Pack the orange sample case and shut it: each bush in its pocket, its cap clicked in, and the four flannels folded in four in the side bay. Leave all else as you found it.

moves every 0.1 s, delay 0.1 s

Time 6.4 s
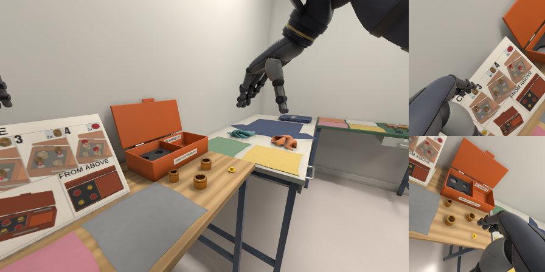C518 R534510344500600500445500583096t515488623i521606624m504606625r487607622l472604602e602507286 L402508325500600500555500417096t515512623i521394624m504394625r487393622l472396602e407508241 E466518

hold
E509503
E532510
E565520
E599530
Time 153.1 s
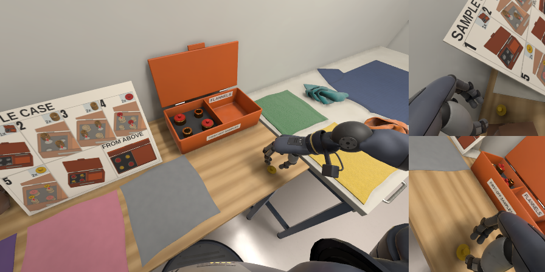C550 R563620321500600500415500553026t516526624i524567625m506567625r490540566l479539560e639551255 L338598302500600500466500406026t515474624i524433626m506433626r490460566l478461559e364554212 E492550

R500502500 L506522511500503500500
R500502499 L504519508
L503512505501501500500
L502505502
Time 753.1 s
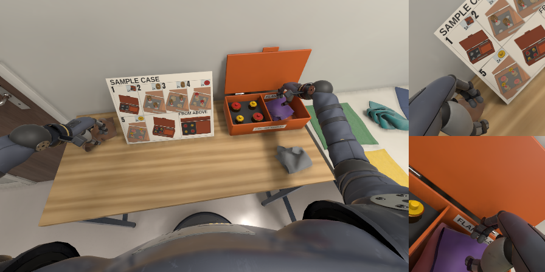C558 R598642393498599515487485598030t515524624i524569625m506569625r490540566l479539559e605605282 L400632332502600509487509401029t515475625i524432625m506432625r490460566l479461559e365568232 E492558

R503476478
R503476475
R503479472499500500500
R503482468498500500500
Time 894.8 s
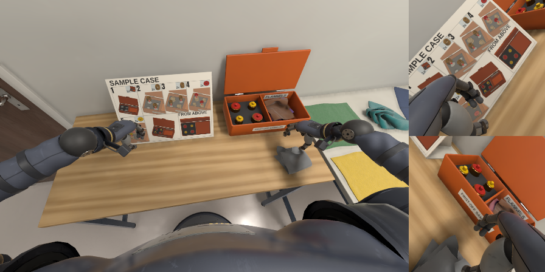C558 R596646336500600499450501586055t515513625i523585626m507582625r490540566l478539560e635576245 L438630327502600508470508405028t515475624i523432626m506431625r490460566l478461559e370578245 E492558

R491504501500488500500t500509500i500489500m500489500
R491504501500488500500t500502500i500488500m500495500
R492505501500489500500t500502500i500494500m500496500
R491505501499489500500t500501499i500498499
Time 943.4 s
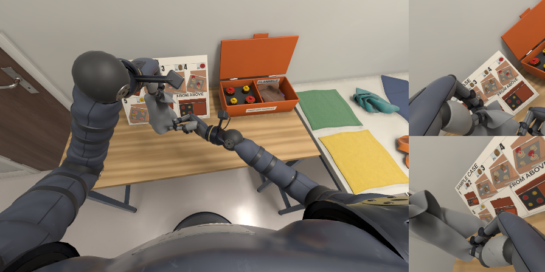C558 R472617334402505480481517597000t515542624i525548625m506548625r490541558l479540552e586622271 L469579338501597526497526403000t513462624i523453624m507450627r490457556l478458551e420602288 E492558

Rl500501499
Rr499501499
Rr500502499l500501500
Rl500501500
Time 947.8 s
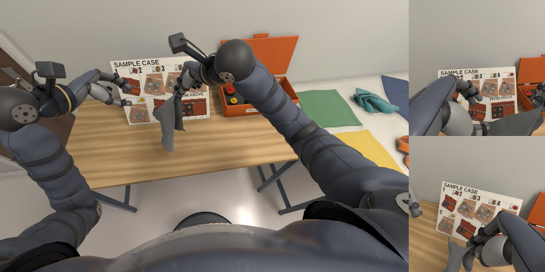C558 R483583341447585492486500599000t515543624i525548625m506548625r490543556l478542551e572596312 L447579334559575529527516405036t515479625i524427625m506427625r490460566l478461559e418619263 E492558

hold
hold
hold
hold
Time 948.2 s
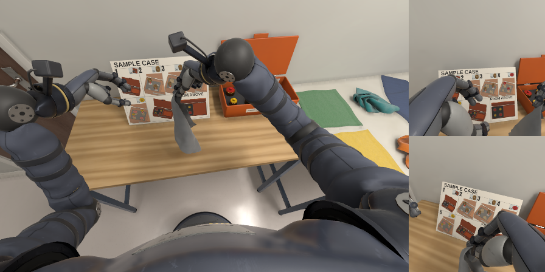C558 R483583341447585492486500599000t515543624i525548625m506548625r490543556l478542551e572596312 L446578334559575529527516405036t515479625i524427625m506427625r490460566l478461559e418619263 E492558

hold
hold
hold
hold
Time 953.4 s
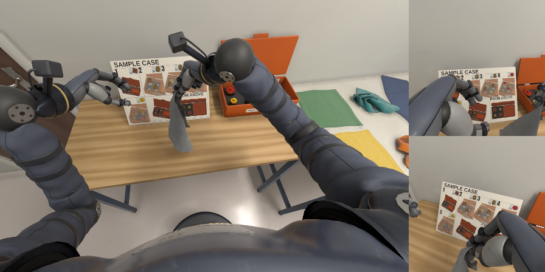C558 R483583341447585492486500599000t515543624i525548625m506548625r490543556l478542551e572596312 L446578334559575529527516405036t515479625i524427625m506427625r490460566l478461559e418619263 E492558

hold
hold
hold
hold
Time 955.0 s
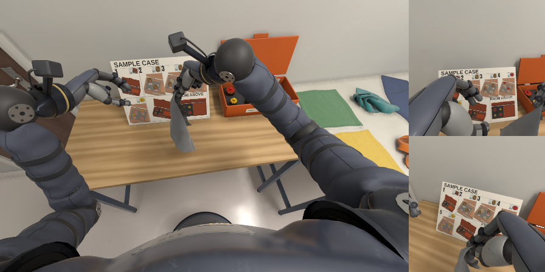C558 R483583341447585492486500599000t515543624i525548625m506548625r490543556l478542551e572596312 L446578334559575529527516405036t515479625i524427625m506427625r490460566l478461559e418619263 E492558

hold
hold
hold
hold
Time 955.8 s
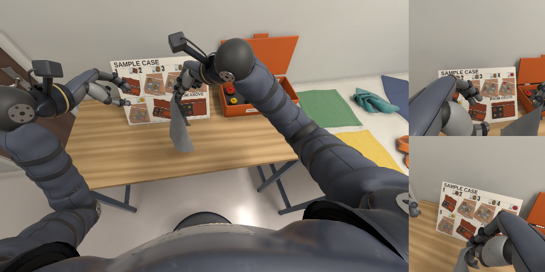C558 R483583341447585492486500599000t515543624i525548625m506548625r490543556l478542551e572596312 L446578334559575529527516405036t515479625i524427625m506427625r490460566l478461559e418619263 E492558

hold
hold
hold
hold
hold
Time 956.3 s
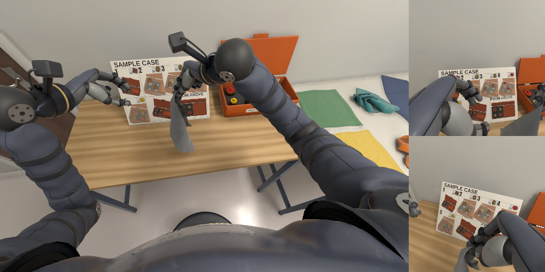C558 R483583341447585492486500599000t515543624i525548625m506548625r490543556l478542551e572596312 L446578334559575529527516405036t515479625i524427625m506427625r490460566l478461559e418619263 E492558

hold
hold
R500499500501498499500 L498504500500502502500t500497500i500501500m500502500
R499498501503495498500 L497508500500504505500t500496500i500504500m500504500
R498497502505492497500 L495513500500507508500
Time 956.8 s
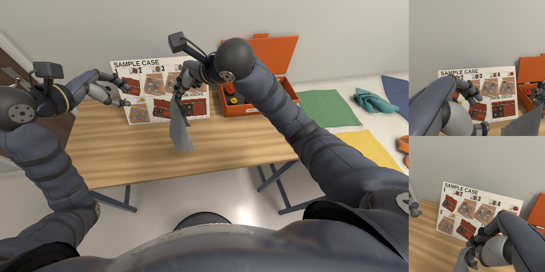C558 R483582341449585492483499598000t515543624i525548625m506548625r490543556l478542551e573595312 L446580334557577528523517404033t515477625i524428625m506429625r490460566l478461559e416619261 E492558

R497496503505490496500 L494517500501509510500t500496499i500501500m500501500
R497495503506489496500 L493519500501510511500t501485496i499506499m500506498r500499498l500500498
R498495503507489496500 L493520500501510512500t500496499i500501500m500502500r500499500l501500500
R498496502506489496500 L493520500501510512500t501489497i499506499m500506498r500500498l501500498
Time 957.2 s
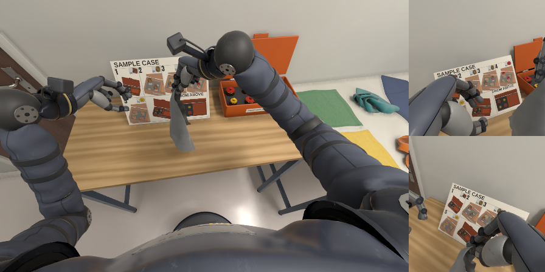C558 R482581342455589492467492594000t515543624i525548625m506548625r490543556l478542551e574592314 L443588334548585521507521402017t516466622i523434625m506434624r490459565l479461558e411619256 E492558

R498495503506489496500 L494520500501510512500t499509502i500498501m500498501r500500501l500500501
R497495503507488496500 L494520501501510512500l500500501
R497495503507488496500 L493520500501510512500
R497496502507488496500 L494520499501510512500r500500501
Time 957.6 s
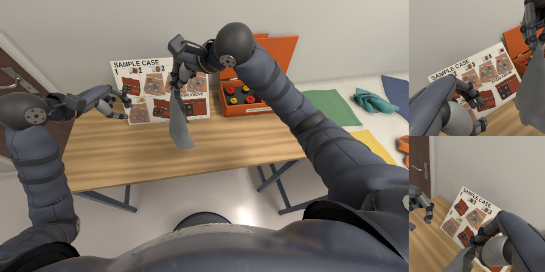C558 R481579343462592494451485586000t515544624i525548625m506548625r490543556l478542551e574589316 L439597334535592516488521403027t515474624i523432625m506432625r490459566l479461559e406618252 E492558

R497496502506488496500 L495520499502510512500
R498496502507489496500 L496520498502510512500
R498495502507489496500 L498519497503510512500
R497496501507488496500 L499519495504509512500
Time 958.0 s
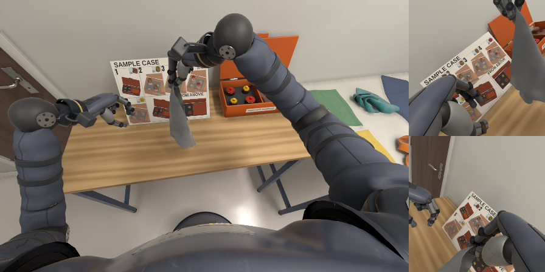C558 R480578344468595497437481575000t515544624i525548625m506548625r490543556l478542551e575585318 L437606333520597515470521407028t515475624i523432626m506432625r490460566l479461560e402617247 E492558

R497496501508488496500 L500519495506508512500
R498497501508488496500 L502519494506508512500
R498497501508488496500 L503518493507508512500
R498497501508488497500 L505517492508508512500e502503478
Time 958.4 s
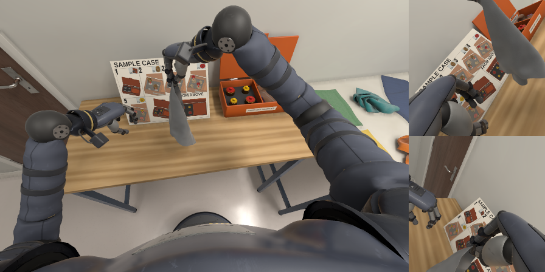C558 R479576345474597503423477560000t515544624i525548625m506548625r490543556l478542551e575582319 L437614331505597522455522413028t515475624i523432626m506432625r490460566l479461560e401617239 E492558

R498498500508488497500 L506517491508507511500
R498498499508489496500 L507516490509507511500
R498498499508489496500 L507516489510507511500
R498498500508489496500 L508516489510507510500
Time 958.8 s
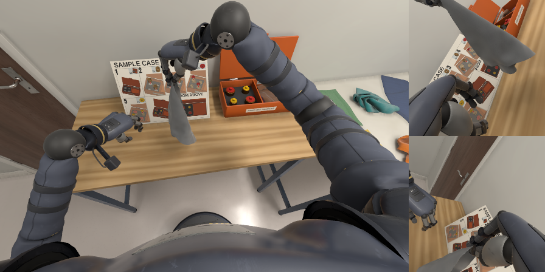C558 R478575345478597511413476543000t515544624i525548625m506548625r490543556l478542551e575580320 L439621327492593535443524422028t515475624i523432626m506432625r490460566l479461560e401618228 E492558

R498498500508488496500 L509516489510506510500
R498498499508488497500 L509516490510506511500
R499498499508489497500 L509515490510507511500
R499499499508490497500 L510513489510507510500
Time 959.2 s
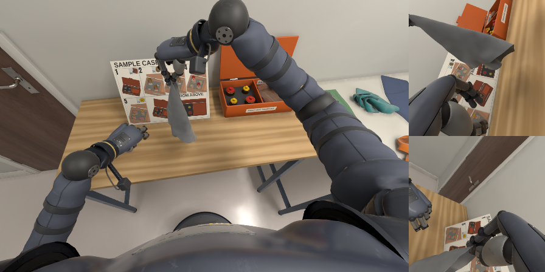C558 R478575345481596519406476525000t515544624i525548625m506548625r490543556l478542551e575578321 L442627323482585549432525432028t515475624i523432626m506432625r490460566l479461560e403618216 E492558

R498499499509490497500 L511512489510506510500
R498499499509490497500 L513511489510506510500
R499498498509490497500i491479489 L514509490510507510500
R500499498508490498500 L515506490510507510500
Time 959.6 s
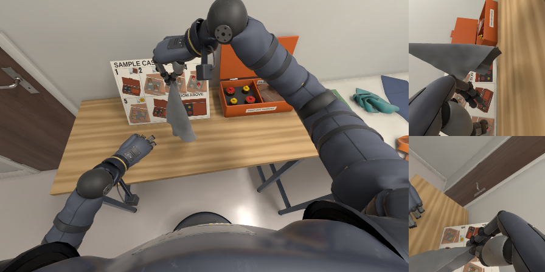C558 R477574345482594528403479508000t515544624i525548625m506548625r490543556l478542551e575577322 L447631320475573563422524442028t515475624i523432626m506432625r490460566l479461560e406617207 E492558

R500499498508490499500 L517505490510506510500
R500499498509491499500 L518503490511506510500
R500499497509491499500 L519501490511506510500
R499499497509492499500 L520499489511507510500
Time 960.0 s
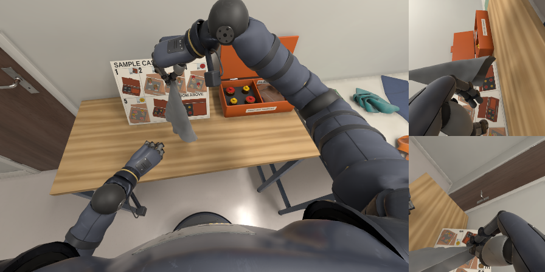C558 R477574345479590538402480492000t515544624i525548625m506548625r490543556l478542551e576576321 L455632316472558576414519453028t515475624i523432626m506432625r490460566l479461560e411617199 E492558

R499500497509492499500 L521498490510507510500
R500500497509492499500 L522498491510506510500
R501500497509492499500 L522498491511506510500
R501499497509492500500 L522498490511507510500
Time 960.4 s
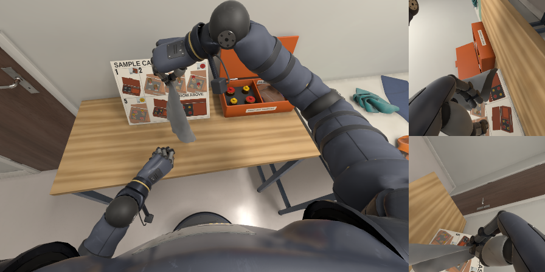C558 R476574344476586545403483481000t515544624i525548625m506548625r490543556l478542551e577577321 L464631312472541587408512464028t515475624i523432626m506432625r490460566l479461560e417616193 E492558

R501499500500500500500 L494500503497498497500
hold
hold
hold
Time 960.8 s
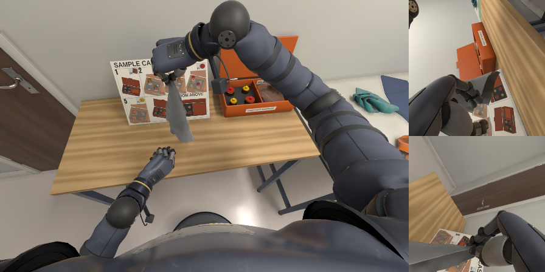C558 R476574344476586544403483481000t515544624i525548625m506548625r490543556l478542551e578577321 L462631313471544585408514462028t515475624i523432626m506432625r490460566l479461560e416617194 E492558

hold
L501500499
hold
hold
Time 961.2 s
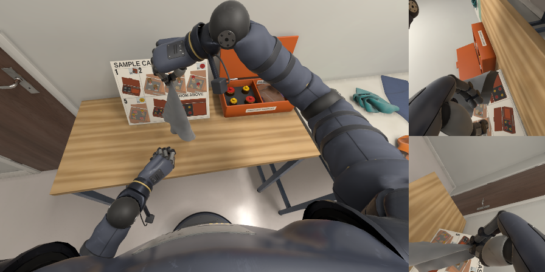C558 R476574344476586545403483481000t515544624i525548625m506548625r490543556l478542551e577577321 L462631313471544585408514462028t515475624i523432626m506432625r490460566l479461560e415617194 E492558

hold
hold
hold
hold
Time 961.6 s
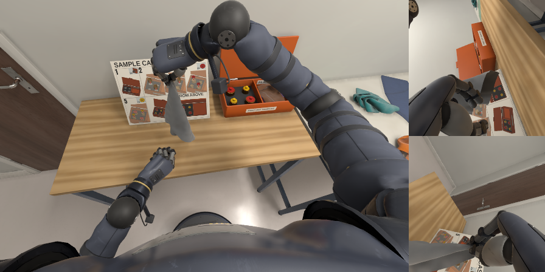C558 R476574344476586544403483481000t515544624i525548625m506548625r490543556l478542551e577577321 L462631313471544585409514462028t515475624i523432626m506432625r490460566l479461560e416617194 E492558

hold
hold
hold
hold
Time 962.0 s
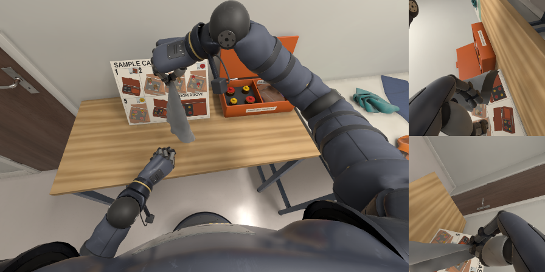C558 R476574344476586544403483481000t515544624i525548625m506548625r490543556l478542551e577577321 L462631313471544585409514462028t515475624i523432626m506432625r490460566l479461560e416617194 E492558

hold
hold
hold
hold
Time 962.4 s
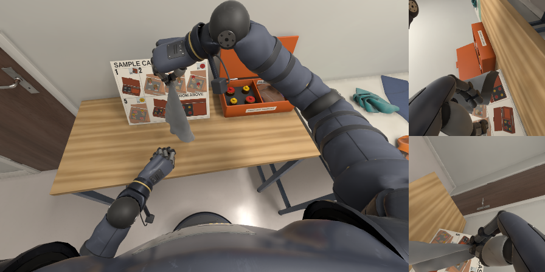C558 R476574344476586545403483481000t515544624i525548625m506548625r490543556l478542551e577577321 L462631313471544585409514462028t515475624i523432626m506432625r490460566l479461560e416617194 E492558

hold
hold
hold
hold
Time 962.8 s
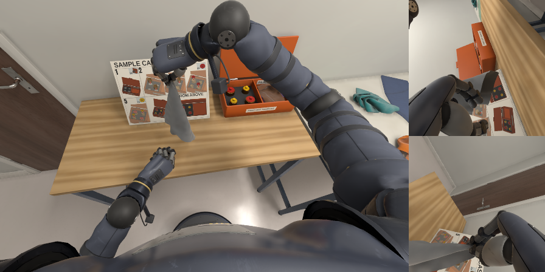C558 R476574344476586545403483481000t515544624i525548625m506548625r490543556l478542551e577577321 L462631313471544585409514462028t515475624i523432626m506432625r490460566l479461560e416617194 E492558

hold
hold
hold
hold
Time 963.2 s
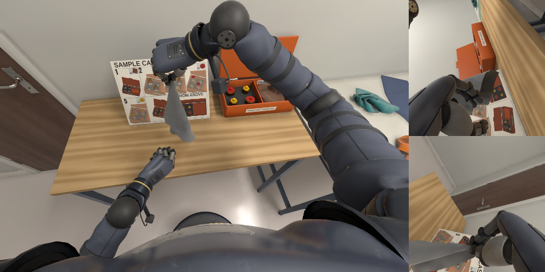C558 R476574344476586545403483481000t515544624i525548625m506548625r490543556l478542551e577577321 L462631313471544585409514462028t515475624i523432626m506432625r490460566l479461560e416617194 E492558

hold
hold
hold
hold
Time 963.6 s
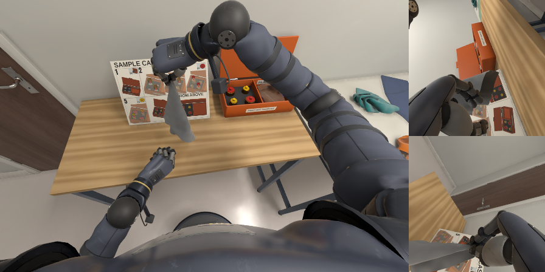C558 R476574344476586545403483481000t515544624i525548625m506548625r490543556l478542551e577577321 L462631313471544585409514462028t515475624i523432626m506432625r490460566l479461560e416617194 E492558

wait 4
L498499501498499497500t500508500i500492500m500491500
L495498503497498494500
L492496505496497491500i500493500
L490496506495496489500
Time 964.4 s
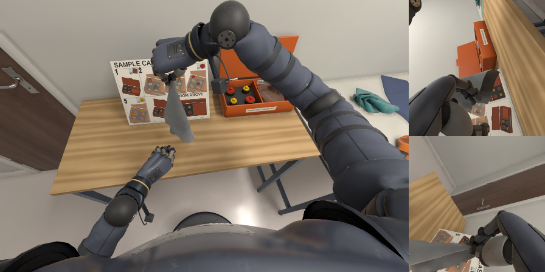C558 R476574344476586545403483481000t515544624i525548625m506548625r490543556l478542551e577577321 L460630314473550582411519459043t515482624i523424626m506424625r490460566l479461560e414617196 E492558

L489495507494495488500
L489495508494495488500
L490495507494496487500
L489496507494496487500
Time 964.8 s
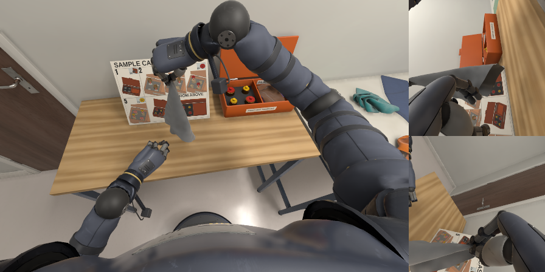C558 R476574344476586545403483481000t515544624i525548625m506548625r490543556l478542551e577577321 L456629317478561576418531451044t515483624i523423626m506423625r490460566l479461560e411617199 E492558

L489496507494495487500
L489496507494495488500
L489495507494495488500
L489496507494495488500
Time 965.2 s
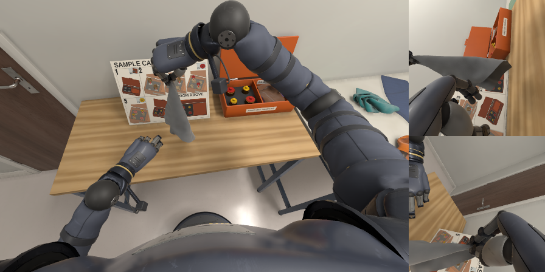C558 R476574344476586545403483481000t515544624i525548625m506548625r490543556l478542551e577577321 L452627319485571568429540442044t515483624i523423626m506423625r490460566l479461560e409617202 E492558

L490496507494495487500
L490496507494495487500
L491495508494496488500
L492495508494496488500
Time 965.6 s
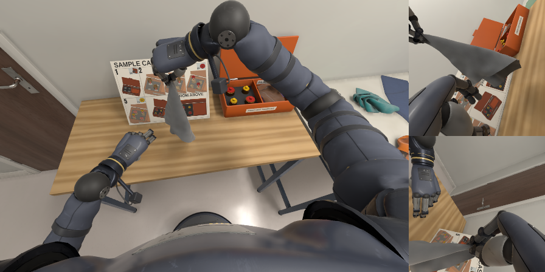C558 R476574344476586545403483481000t515544624i525548625m506548625r490543556l478542551e577577321 L448626322495579561441547434044t515483624i523423626m506423625r490460566l479461560e407617206 E492558

L493494507494495487500
L494494507494495487500e505505508
L495494507495495488500
L496494507495495488500
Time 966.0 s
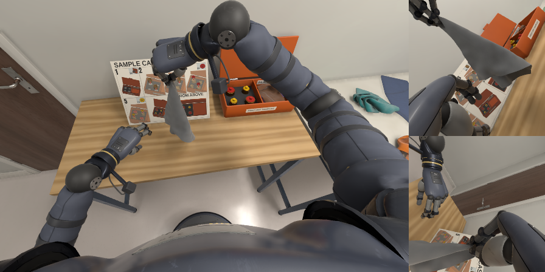C558 R476574344476586545403483481000t515544624i525548625m506548625r490543556l478542551e577577321 L446624325506584554456551426044t515483624i523423626m506423625r490460566l479461560e408619210 E492558

L496494508494495488500
L496493508494496487500
L498493508494496487500
L498493507494495488500
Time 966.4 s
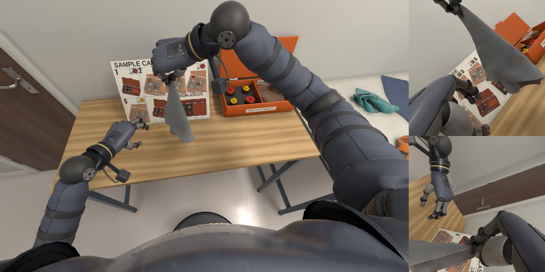C558 R476574344476586545403483481000t515544624i525548625m506548625r490543556l478542551e577577321 L445621328519586547470551419044t515483624i523423626m506423625r490460566l479461560e409621215 E492558

L499492507494495488500
L499492507494495487500
L499493508494495487500
L499493508494496488500
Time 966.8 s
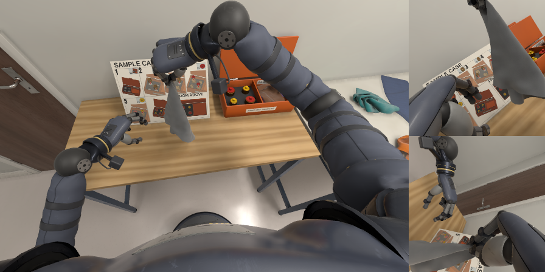C558 R476574344476586545403483481000t515544624i525548625m506548625r490543556l478542551e577577321 L445618331532585542486548413044t515483624i523423626m506423625r490460566l479461560e412623220 E492558

L499494507494496488500
L499493507494495488500
L499493507494495487500
L499493507494495487500
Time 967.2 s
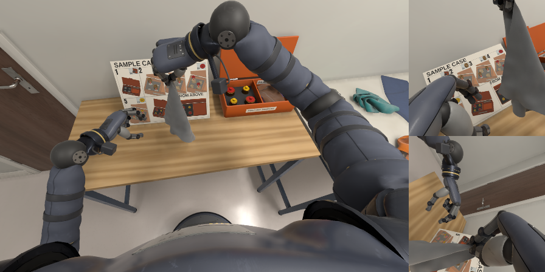C558 R476574344476586545403483481000t515544624i525548625m506548625r490543556l478542551e577577321 L445615334545582537500541409044t515483624i523423626m506423625r490460566l479461560e414625225 E492558

L500494507494495488500
L501494508495496488500
L504495508494496488500
L507496508494495487500
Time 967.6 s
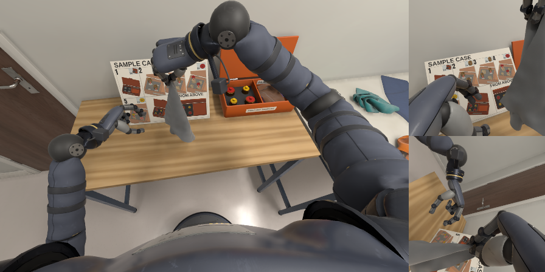C558 R476574344476586545403483481000t515544624i525548625m506548625r490543556l478542551e577577321 L446612337557575533513532406044t515483624i523423626m506423625r490460566l479461560e418626230 E492558

L511498507494495487500
L513499508494495488500
L514500508494496488500
L514500507495496489500e513503508
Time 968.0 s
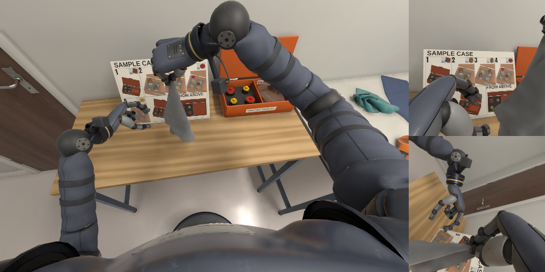C558 R476574344476586545403483481000t515544624i525548625m506548625r490543556l478542551e577577321 L451612341568566531524519405044t515483624i523423626m506423625r490460566l479461560e425628235 E492558

L511499506496496491500e505501505
L508499504497497493500e500500503
L504500502
hold
